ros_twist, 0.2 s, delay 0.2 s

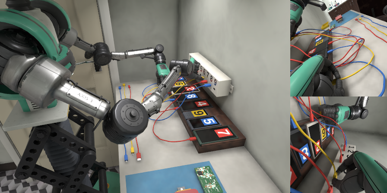R 630 24 1017, 82 3 -57, -1 100 4, 2, tips 17 36 124, 16 60 126, 7 45 63, -10 43 56, -22 42 51. L 502 218 883, -14 -16 -98, -6 99 -15, 0, tips 18 -38 106, 19 -53 108, 7 -43 69, -10 -41 62, -21 -40 56. Base. Camera 209 -687 1418, 18 83 -52, 97 -25 -6

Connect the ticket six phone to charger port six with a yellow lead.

right_twist: {linear: {x: 0.000, y: 0.000, z: 0.000}, angular: {x: 0.00, y: 0.00, z: 0.00}}
right_gripper: {position: 0.000}
right_thumb: {thumb_x: 0.000, thumb_y: 0.000, thumb_z: 0.000}
right_index: {index_x: 0.000, index_y: 0.000, index_z: 0.000}
right_middle: {middle_x: 0.000, middle_y: 0.000, middle_z: 0.000}
right_ring: {ring_x: 0.000, ring_y: 0.000, ring_z: 0.000}
right_little: {little_x: 0.000, little_y: 0.000, little_z: 0.000}
left_twist: {linear: {x: -0.029, y: 0.001, z: 0.002}, angular: {x: 0.00, y: 0.00, z: 0.00}}
left_gripper: {position: 0.000}
left_thumb: {thumb_x: 0.000, thumb_y: 0.000, thumb_z: 0.000}
left_index: {index_x: 0.000, index_y: 0.000, index_z: 0.000}
left_middle: {middle_x: 0.000, middle_y: 0.000, middle_z: 0.000}
left_ring: {ring_x: 0.000, ring_y: 0.000, ring_z: 0.000}
left_little: {little_x: 0.000, little_y: 0.000, little_z: 0.000}
cmd_vel: {linear: {x: 0.000, y: 0.000}, angular: {z: 0.00}}
